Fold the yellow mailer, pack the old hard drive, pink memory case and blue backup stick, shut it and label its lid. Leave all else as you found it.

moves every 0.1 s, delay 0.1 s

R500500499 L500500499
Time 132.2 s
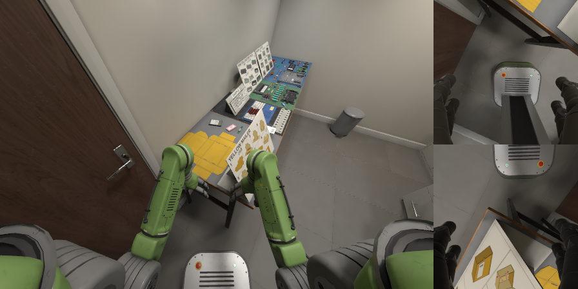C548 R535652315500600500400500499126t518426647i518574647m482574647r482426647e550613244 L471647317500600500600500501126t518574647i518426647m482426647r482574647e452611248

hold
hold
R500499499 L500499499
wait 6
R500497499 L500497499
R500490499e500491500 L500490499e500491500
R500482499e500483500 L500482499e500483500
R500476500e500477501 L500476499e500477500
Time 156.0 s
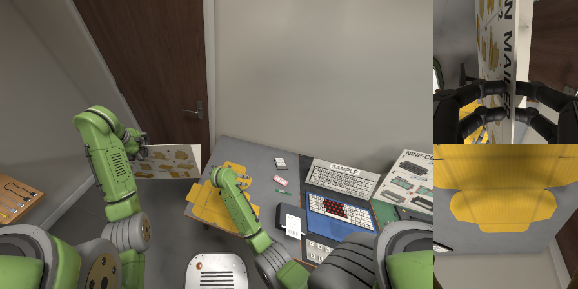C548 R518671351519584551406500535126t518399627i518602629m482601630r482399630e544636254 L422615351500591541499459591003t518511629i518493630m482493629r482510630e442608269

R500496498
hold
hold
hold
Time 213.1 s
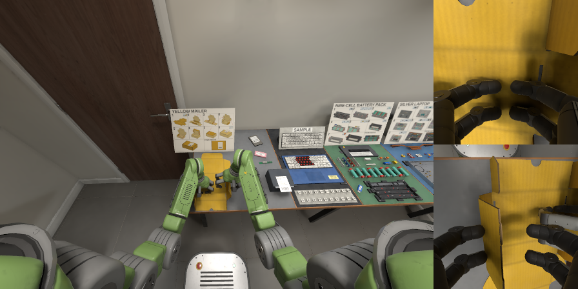C548 R511680341474597500403474500048t518468632i518532631m482532631r482468631e544633267 L482698342512599500401512499010t518513631i518487630m482487630r482513631e457640267

R518477499500500494500 L500500493500500500500
R516472499500500494500t501500500i500499500 L499492486500500501500t500503503r500506503
R509477506503500493500t501505499i500494500m500494500r500506500 L499484482500500502500
R503490515509501492500t501511499i500488500m500488500r500512500 L499480481500499502500t500499499r500499499
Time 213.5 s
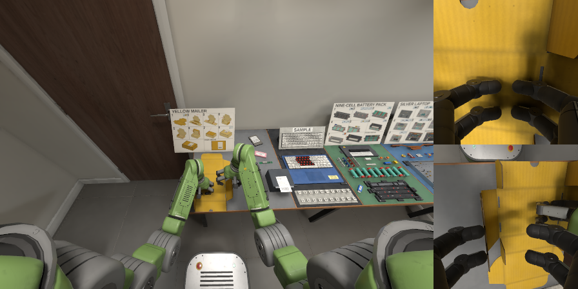C548 R515670341480598500402480500048t518468632i518532631m482532631r482468631e544629268 L482697338511599500401511499012t518515632i518487630m482487630r482516633e456640264

R499499522514502492500t500510499 L499485485500500502500t500498498r500496498
R497502524516502492500t500504499i500495500m500495500r500505500 L500493493t500498498
R497502525516502492500t500501499i500497500m500497500r500503500
R498502525516503492500m500499500
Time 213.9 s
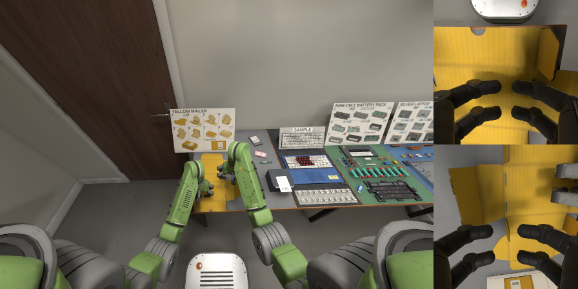C548 R516668350492598517400492500027t519478631i518521631m482521631r482479631e542630269 L482691333509600501400509499011t518514631i518487630m482487630r482515632e456641260

R498502525516503493500t500502500i500499500 Lr500499499
R497502525517502493500t500500499i500496499m500496499r500504499
R497502524517502492500t500503498i500493497m500493497r500507497
R498502524517502492500t500501500i500501500m500501500r500499500
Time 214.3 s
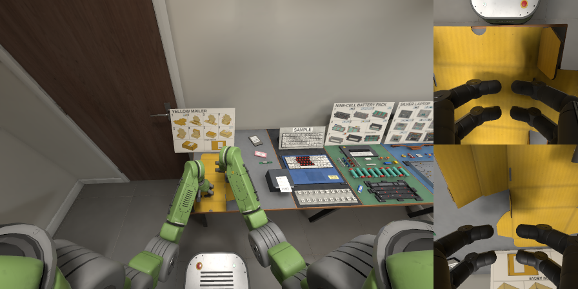C548 R515669362504592539400503503024t519479630i518520630m482520630r482481631e540633268 L482691333509600500400509499010t518513631i518487630m482487630r482513631e456641260

R498502517513502495500i500503501m500503501r500497501
R499500508
R500500501502500499500
hold
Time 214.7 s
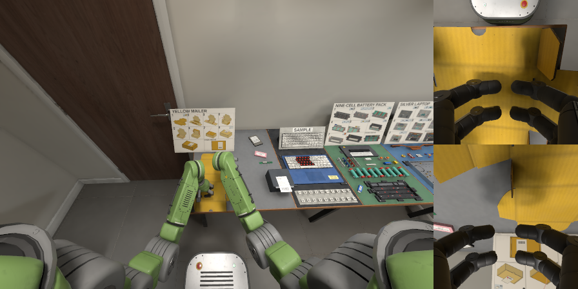C548 R515670370512584553401510506023t519480630i518519630m482519630r482481631e539635268 L482691333509600500400509499010t518513631i518487630m482487630r482513630e456641260

hold
R500506499 L500504498500499500500
R500517498 L499510497
R500525498500499500500 L499514496
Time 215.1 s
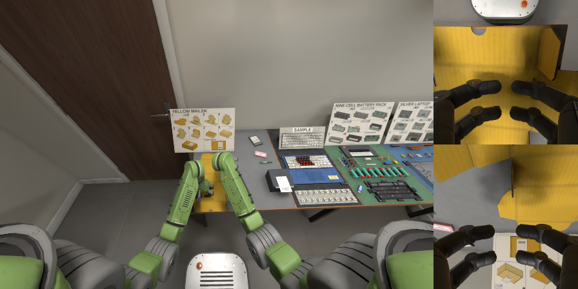C548 R514671370512583554401510506023t519480630i518520630m482520630r482480631e539635268 L482692333509600500400509499010t518513631i518487630m482487630r482513630e456641260

R499528498501499500500 L499515497
R499527498 L500513498
R500526497 L500511498500499500500
R500519497 L500507499
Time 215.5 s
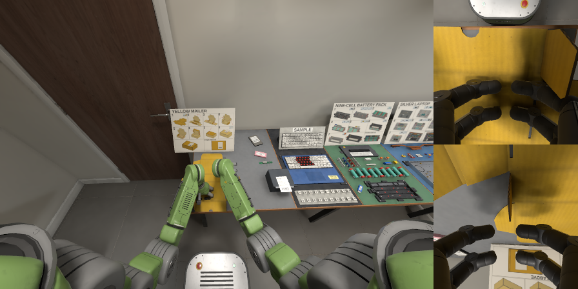C548 R514682369512583554401511505024t519480630i518520630m482520630r482480631e540637266 L482698332509600500400509498010t518513631i518487630m482487630r482513630e455642258

R500509498500499500500 L500506498
R500502500 Lr500501502
Rt500501500r500501500
Rt500506500i500495500m500495500r500505500 Lt500501503r500502503
